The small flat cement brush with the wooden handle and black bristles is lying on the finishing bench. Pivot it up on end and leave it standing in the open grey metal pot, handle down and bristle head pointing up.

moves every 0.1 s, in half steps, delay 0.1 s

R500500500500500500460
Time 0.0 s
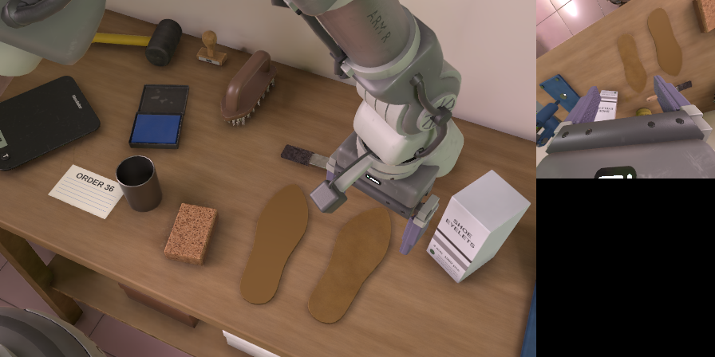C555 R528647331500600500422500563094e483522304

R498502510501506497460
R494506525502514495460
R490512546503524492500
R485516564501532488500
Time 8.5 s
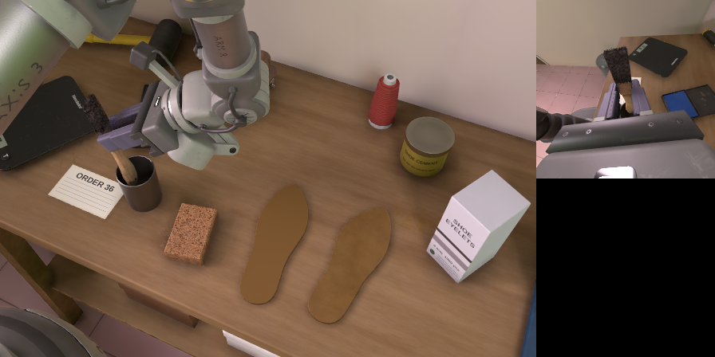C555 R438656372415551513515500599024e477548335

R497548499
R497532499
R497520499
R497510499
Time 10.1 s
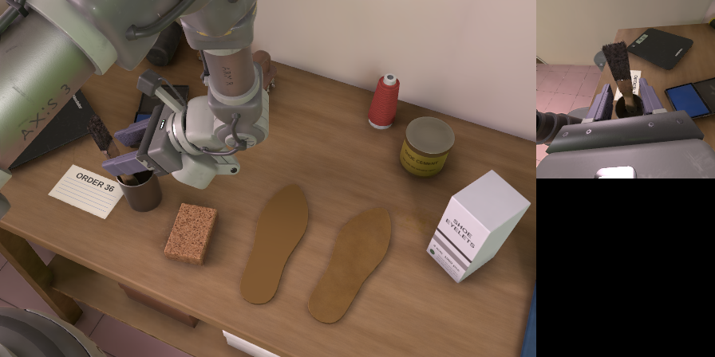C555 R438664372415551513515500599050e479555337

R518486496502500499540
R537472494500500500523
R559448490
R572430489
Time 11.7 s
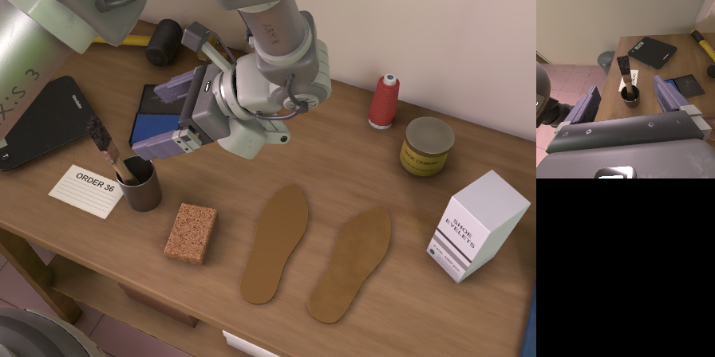C555 R456643369415551513515500599094e480540328

hold
hold
hold
hold
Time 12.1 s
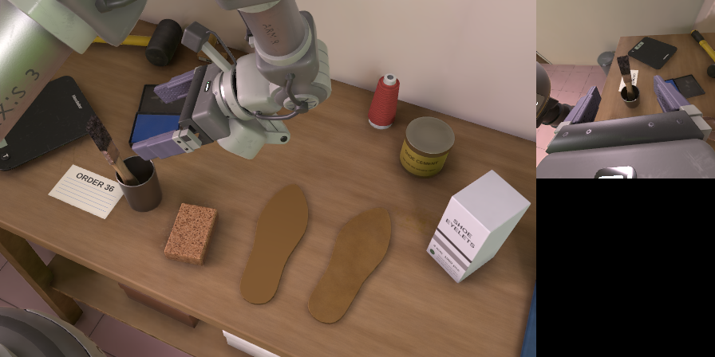C555 R456643369415551513515500599094e480540328

done
